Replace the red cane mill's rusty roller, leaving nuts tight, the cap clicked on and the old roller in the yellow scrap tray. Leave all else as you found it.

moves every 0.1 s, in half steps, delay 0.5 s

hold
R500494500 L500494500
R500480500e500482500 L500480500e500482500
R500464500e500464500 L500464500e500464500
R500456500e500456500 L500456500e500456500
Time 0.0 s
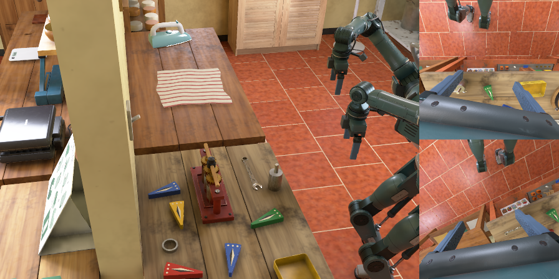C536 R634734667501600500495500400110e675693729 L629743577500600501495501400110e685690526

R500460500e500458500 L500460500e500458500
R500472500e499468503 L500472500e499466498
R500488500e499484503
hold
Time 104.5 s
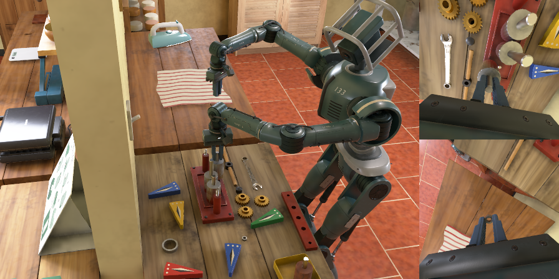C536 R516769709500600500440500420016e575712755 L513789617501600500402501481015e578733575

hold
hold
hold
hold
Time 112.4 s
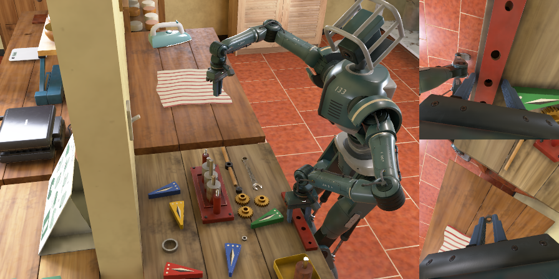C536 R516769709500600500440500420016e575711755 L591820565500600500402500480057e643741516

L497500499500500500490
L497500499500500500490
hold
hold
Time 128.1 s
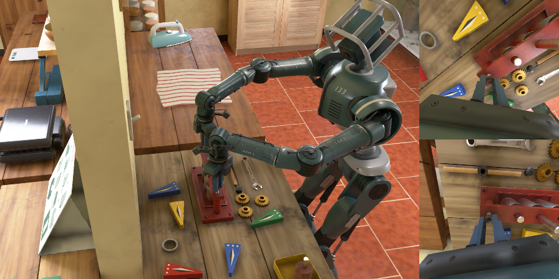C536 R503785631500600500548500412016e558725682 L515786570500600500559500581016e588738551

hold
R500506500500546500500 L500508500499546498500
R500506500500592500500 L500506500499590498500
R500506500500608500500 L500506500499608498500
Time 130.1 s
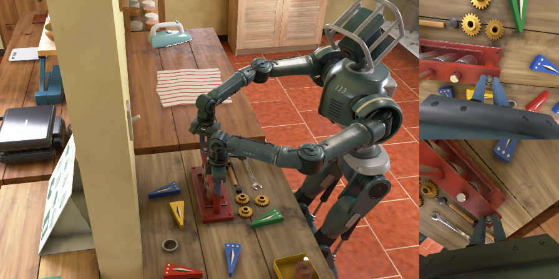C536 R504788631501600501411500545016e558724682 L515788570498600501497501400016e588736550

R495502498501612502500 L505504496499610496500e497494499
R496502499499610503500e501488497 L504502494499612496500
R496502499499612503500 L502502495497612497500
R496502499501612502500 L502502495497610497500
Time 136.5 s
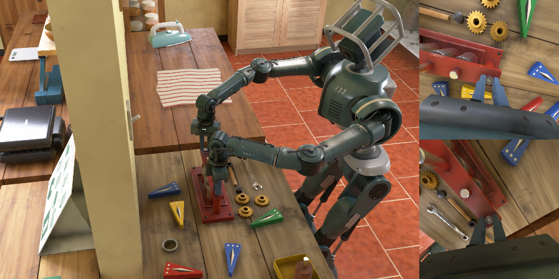C536 R504788631501600501405500531016e558724682 L515789570499600500512500401016e588737550

R495500498499608503500 L505500496497608497500
R495500498501610502500 L504500494497610497500
R494500500501610502500 L502500495497610497500
R494500500499608503500e501490496 L502500495497608497500e501492502
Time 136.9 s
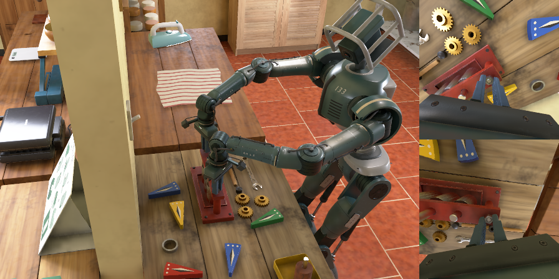C536 R504788631501600500457500590016e558724682 L515789570498600501436500423016e588736550

R494500500501608502500 L502500495497610497500
R496500499501608502500 L502500495499608496500
R496500501501608502500 L502500495499608496500
R496500501501610502500 L501500496497610499500
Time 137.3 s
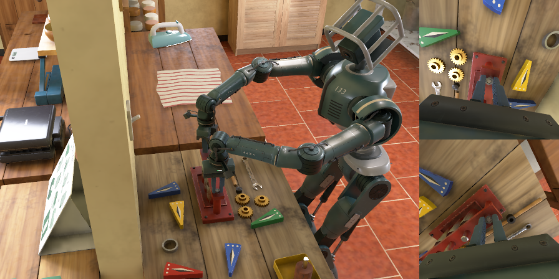C536 R504788631501600500535499594016e558724681 L515789570499600501400499493016e588736550

R496500501501610502500 L501500496497610499500e498492501
R498500501501600502510 L501500496497602499510
R498500501500562500500 L501500497497564499500
R498500501500524500500 L500500500
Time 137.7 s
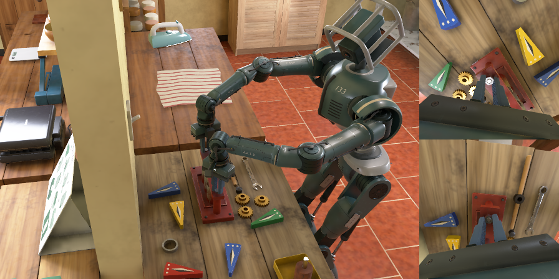C536 R504788630501600500592499540016e558722680 L515789570499600501425499567016e588735550

hold
hold
hold
R502500499500492500500 L500500500500492500500
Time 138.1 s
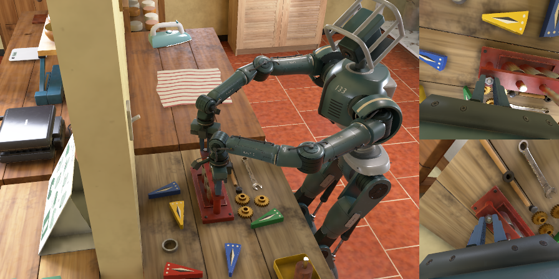C536 R503789630500600500593500463016e559721680 L515789569500600500495500600022e588734550

R500500500500456500500 L500500500501456502500
R500500500500416500500 L500500500501416502500
R500500500500396500500 L500500500501396502500e501500497
R500500500500392500500 L500500500500392500500
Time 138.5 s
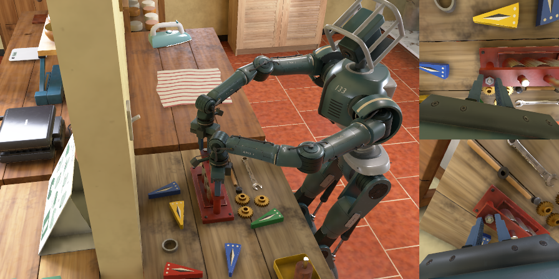C536 R503789631500600500589500453026e559721679 L515789569500600499505501600026e588734550

R500500500500392500500 L499500498500392500500
R500500500501392502500 L500500500501392502500
R500500500501392502500 L501502502501392502500e500502500
R500500500500392500500 L500500500501392502500
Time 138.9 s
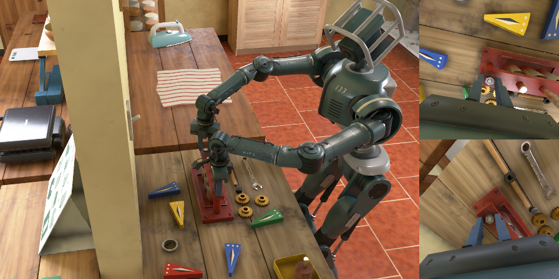C536 R503789631500600500599500484026e558721680 L515789569499600500474500596026e588735550

R500500500500390500500 L500500500501390502500
R500502500500392500500 L500500500500392500500e501502502
R500500500500394500500 L500500500500392500500
R500500500502392499500 L500500500501392502500
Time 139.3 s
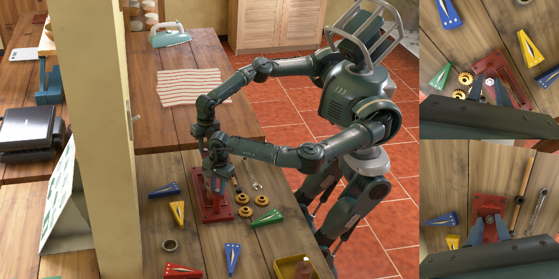C536 R503789631500600500580500560026e558723681 L515789569500600500412500548026e588736550

R500500500501392502500 L500502500501392502500e503498497
R502500499500392500500 L500500500500392500500
R499498503500392500500 L500498500500392500500
R500500500500392500500 L500500500501392502500
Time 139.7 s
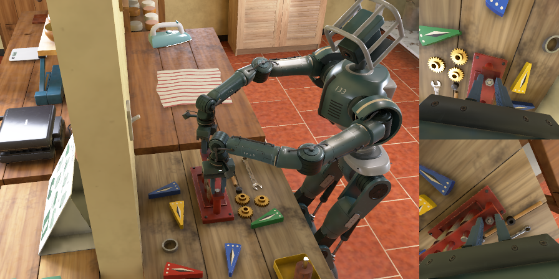C536 R503789631500600500512500599026e558724681 L515789569500600500405500470026e588736550

R500502500500392500500 L500502500501392502500
R500500500500392500500 L500500500500392500500e501500502
R500500500500392500500 L500500500500392500500
R500500500501392502500 L500498500501392502500
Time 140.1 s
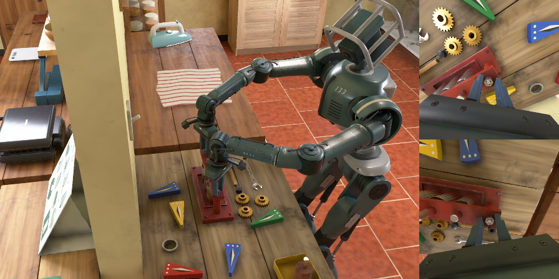C536 R503789631500600500437500578026e558725682 L515789569500600500456500410026e588736550

R500500500500392500500 L500500500501392502500
R500500500500392500500 L500500500499392503500e498502501
R500500500502392499500 L500502500500392500500
R500500500500392500500 L500500500501392502500
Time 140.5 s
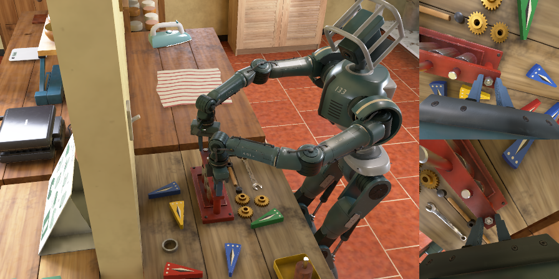C536 R503788631500600500400500508026e558726682 L515789569500600500534500406026e588737551

R501500497500392500500 L500500500501392502500e501500497
R498500501501400502500 L500500500501400502500
R500500500500436500500 L500498500500436500500
R500500500500476500500 L502500499500476500500
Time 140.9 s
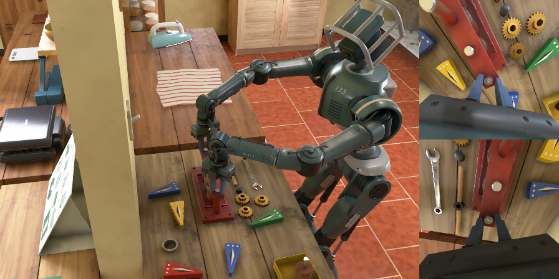C536 R503789631500600500425500434026e557726682 L515789569500600500591500460026e588738551

hold
R500500500500500500474 L499500498500500500474
hold
hold
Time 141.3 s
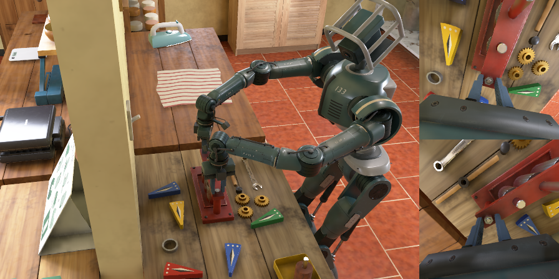C536 R503789631500600500494500400026e557727682 L515789569500600500593500536026e588739551

L501500502
hold
hold
R500500500500546500500e502494499 L501500502500546500500
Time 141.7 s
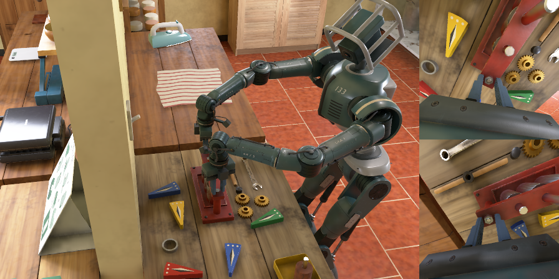C536 R503789631500600500505500400026e557727682 L515789569500600500589500546022e588739551

R500500500500590500500 L501500502499590498500
R499500498500606500500 L503500501499608498500
R499500498500608500500 L503500501499610498500
R499500498498608501500 L503500501499610498500
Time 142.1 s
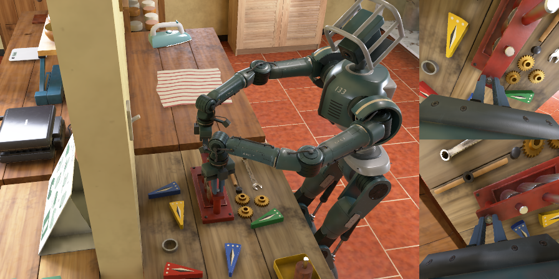C536 R503789631500600500504500400016e557727682 L515789569500600500589500546016e588739551

R499500498498608501500 L503500501499610496500e502490499
R499500496498608501500 L504500501499610496500
R499500496499610503500 L504500501499612496500
R499500496499608503500 L504500501499610496500
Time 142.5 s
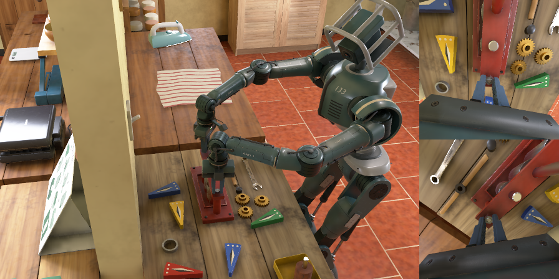C536 R503789631500600500454500411016e558726682 L515789569499600500600501496016e588739551

R497500497498608501500 L506500500499610496500
R497500497498608501500e502490493 L506500500498610494500
R497500497499608503500 L506500498498610494500e499492503
R497500497499608503500 L506500498499608496500
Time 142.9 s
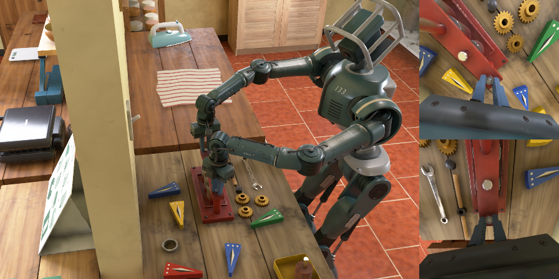C536 R504789631501600500404501472016e558726682 L515789569498600500566501425016e588737550

R495500498499610503500 L506500498499610496500
R495500498501610502500 L505500496497610497500
R495500498501610502500 L505500496497610497500e501490497
R495500498501608502500 L505500496497610497500
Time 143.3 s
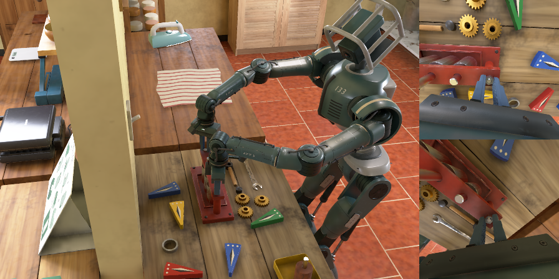C536 R504789631501600500413501550016e558725682 L515789570498600500491500400016e588737550

R495500498499608503500 L504500494497610497500
R496500499499608503500 L504500494497608497500
R496500499501610502500 L502500495499610496500
R496500499501608502500 L502500495499610496500
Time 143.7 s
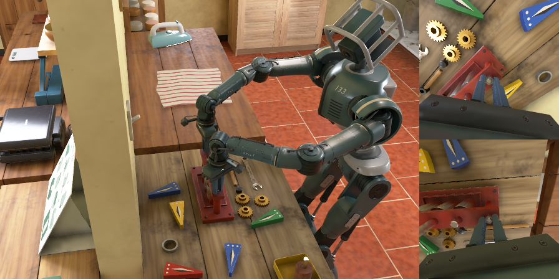C536 R504789631501600500475500597016e558723681 L515789570499600501422499437016e588737550

R496500499501608502500 L502500495497608499500e497494499
R496500501501608502500 L501500496497610499500
R496500501501610502500 L501500496497610499500
R496500501500608500500 L501500496499608498500
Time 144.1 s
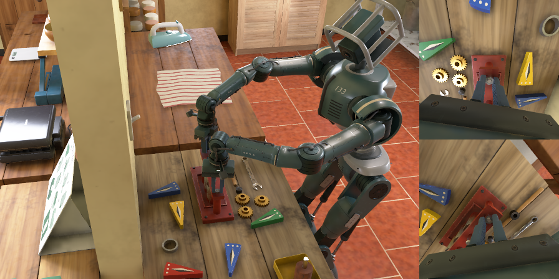C536 R504789631501600500553500585016e558723681 L515789570499600500401499513016e588736550

R498500501500600500510 L501500496499600498510e498494501
R498500501500562500500 L499500496497564499500
R500500500500524500500 L499500498
hold
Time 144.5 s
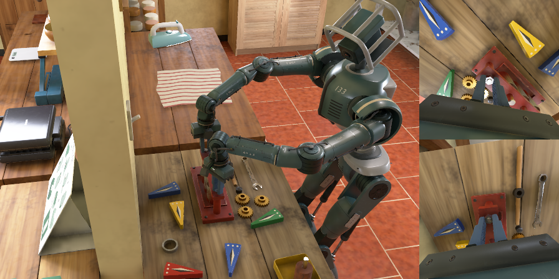C536 R504789630500600500598500520016e558722680 L515789570500600500441499581016e588735550

R500500500500492500500 L501500502500492500500
R500500500500454500500 L501500502501456502500
R500500500500414500500 L500500500501414502500
R500500500500396500500 L499500498501394502500e498500501
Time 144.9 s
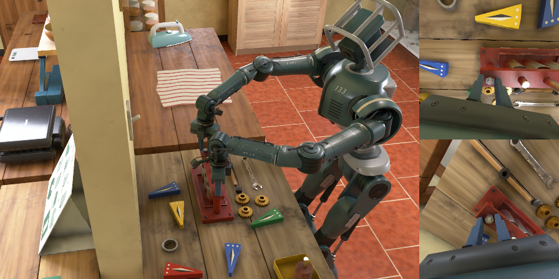C536 R503789631500600500589500455026e559721680 L515789569500600500504500600026e588735550

R500500500500394500500 L500500500500394500500
R500500500501392502500 L500500500500394500500
R500500500501390502500 L500502500501392502500e501500497
R500500500500392500500 L500500500501392502500
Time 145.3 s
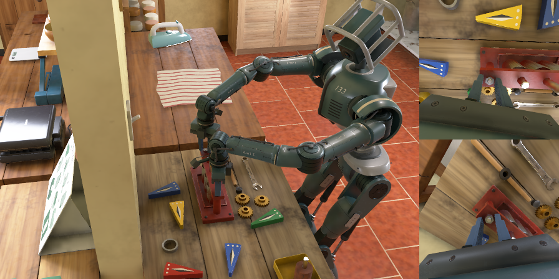C536 R503789631500600500594500466026e559721680 L515789570500600500492500600026e588735550

R500500500502392499500 L500498500501390502500
R500500500500392500500 L501500502501390502500
R500502500500392500500 L500502500500392500500
R500500500500392500500 L499500498500392500500e499496503
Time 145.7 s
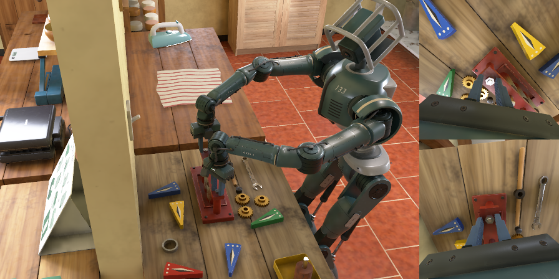C536 R503789631500600500590500543026e558722681 L515789569500600500424500565026e588735550

R500500500500392500500 L500500500501392502500
R500500500500392500500 L500500500501392502500
R500500500500392500500 L500500500500392500500
R498500501501392502500 L501500502500394500500
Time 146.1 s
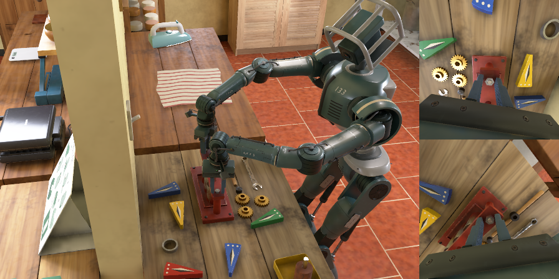C536 R503789631500600500532500595026e558724681 L515789570499600500401499490026e588736550

R500500500501392502500 L500500500501392502500e501500497
R500500500500392500500 L500500500501392502500
R500500500500392500500 L500500500501390502500
R500500500500392500500e499496496 L500500500500392500500
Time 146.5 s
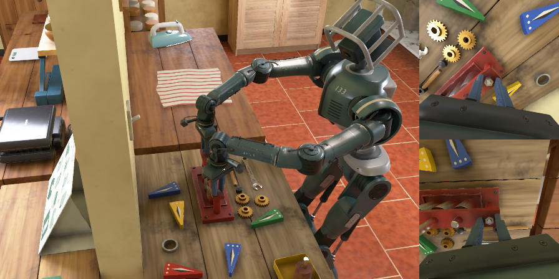C536 R503789631500600500453500588026e558725681 L515789569499600500439500421026e588736550

R500500500502390499500 L500500500500392500500
R499500498500392500500 L500500500501392502500
R500502500500392500500 L502502499501390502500
R501500502500392500500 L500500500501392502500e501500497
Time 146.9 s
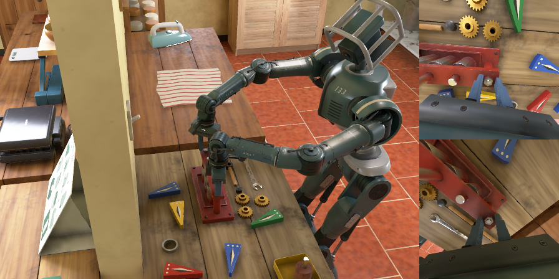C536 R503789631500600500404500528026e558726682 L515789569500600500514500401026e588737550

R501500502500392500500 L500500500500394500500
R500500500500392500500 L500498500500392500500
R500500500501398502500 L500500500501398502500
R500500500501436502500 L500500500499436503500
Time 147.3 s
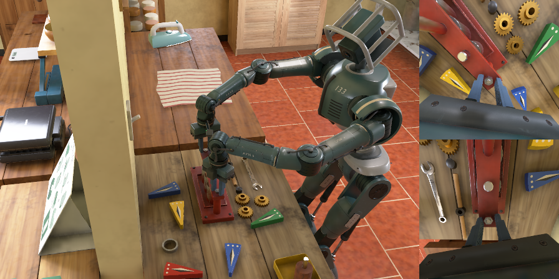C536 R503789630500600500413500450026e558726681 L515789569500600500581500442026e588738551

L500500500500476500500
hold
R499500498502500499474 L500500500500500500474
hold
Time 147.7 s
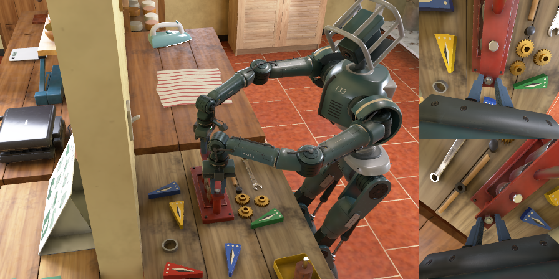C536 R503789631500600500476500403026e557726682 L515789569500600500598500518026e588739551

R502500499
hold
hold
hold
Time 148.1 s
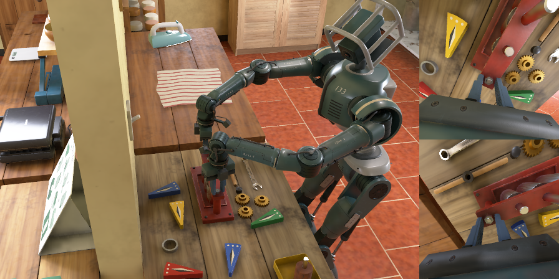C536 R503789631499600500504500400026e557726683 L515789569500600500589500545026e588740551

R502500499498546501500 L502500499499546498500
R502500499498590501500 L502500499499590498500e499490498
R501500497497608499500 L502500499499608498500
R501500497497606499500 L502500499499608498500
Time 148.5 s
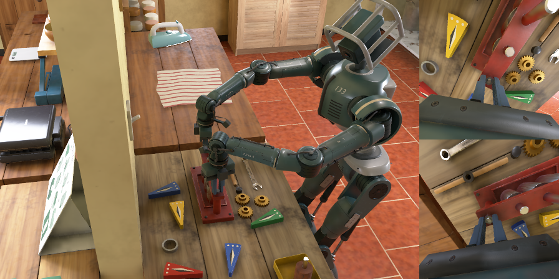C536 R503789631500600501504501400016e557727682 L515789569499600500589500545016e588740551

R501500497498606501500 L503500501499608498500
R501500497498608501500 L503500501499610498500
R499500496498608501500 L504502501499610496500e498494501
R499500496498608501500 L504502501499610496500
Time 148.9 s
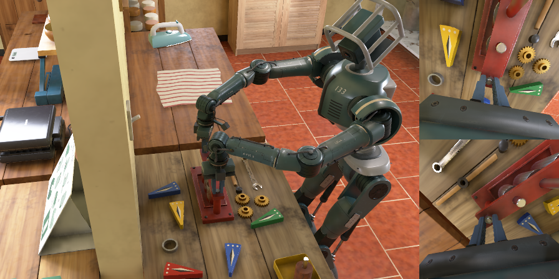C536 R503789631499600501472500404016e557726682 L515789569499600500599501515016e588739551

R499500496498608501500 L504502499499610496500
R499500496498608501500 L504502499499610496500
R496500495498608501500e502492495 L504502499499608496500e497488499
R496500495498610501500 L506502498499610496500
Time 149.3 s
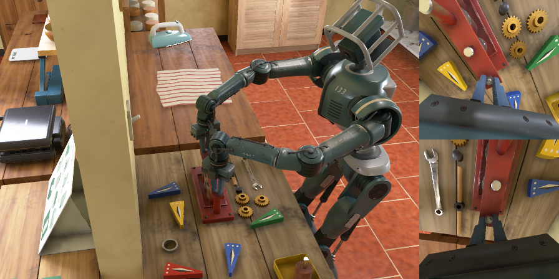C536 R503789631500600501412500453016e557726682 L515789569499600500580501439016e588738550

R496500495499608503500 L506502498498610494500
R494500496499608503500 L506500498496608495500
R495500498499610503500 L505500496497610497500
R495500498499608503500 L503500497499610496500
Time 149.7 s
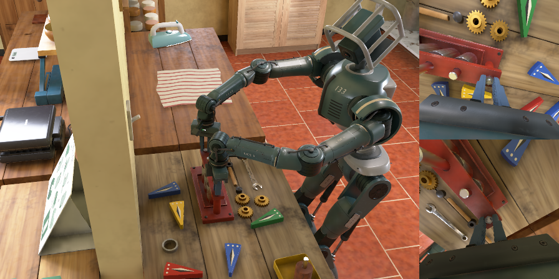C536 R504789631500600501405500531016e558726682 L515789570498600500511500401016e588738550

R495500498499608503500 L503500497499608496500
R493500498499608503500 L503500497499608496500e502492499
R493500498501608502500 L502502495499610498500
R494500500501608502500 L502502495499608498500
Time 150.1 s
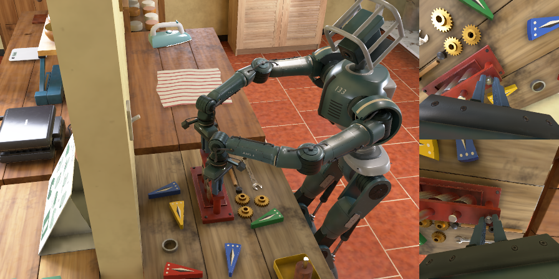C536 R504789631501600501457500590016e558724681 L515789570499600500436499423016e588736550

R494500500501608502500 L502502495497608499500
R496500499501608502500 L502502495497608497500
R496500501501610502500 L502502495497610497500e500490500
R496500501501608502500 L501502496499610498500
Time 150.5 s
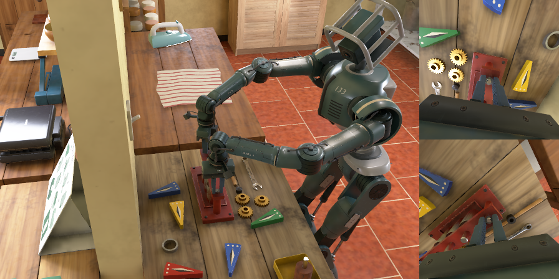C536 R504789631501600500535500594016e558724681 L515789570499600500400499493016e588736550

R496500501501608502500 L501502496499610498500
R498500501501600502510e503486497 L501500497497600499510
R498500501501564502500 L501500497497564499500
hold
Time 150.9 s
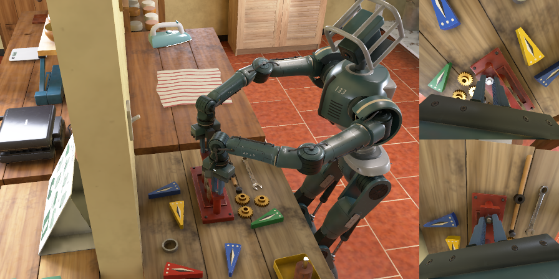C536 R504789630501600500592499540016e558723680 L515789570499600500426499567016e588736550

R500500500500504500500
R500500500500494500500 L500500500500494500500
R500500500500458500500 L500500500500458500500
R500500500500418500500 L500502500500420500500
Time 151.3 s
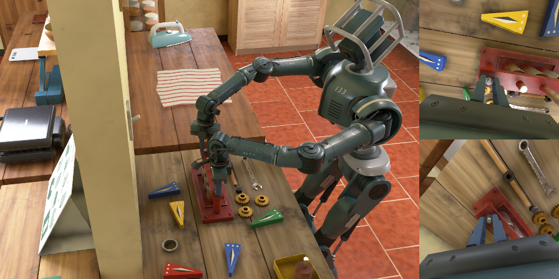C536 R503789630500600500593500463017e559722680 L515789570499600500495500600016e588735550

R500500500500400500500 L498502501501402502500
R501500502500398500500 L500500500501398502500e501498497
R500500500500398500500 L500498500501396502500
R500500500500398500500 L500498500500398500500
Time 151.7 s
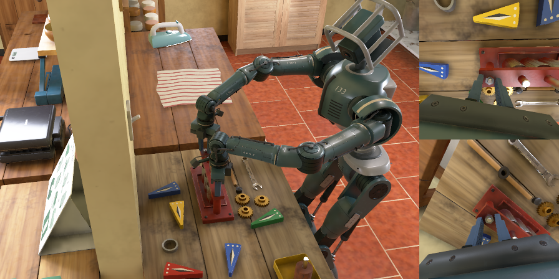C536 R503789631500600500589500455026e559721680 L515789569500600500504500600026e588735550

R500500500501398502500 L500500500500398500500
R500500500501398502500 L500502500500398500500e502498499
R500500500502398499500 L500500500501398502500
R500500500502398499500 L500498500499398503500
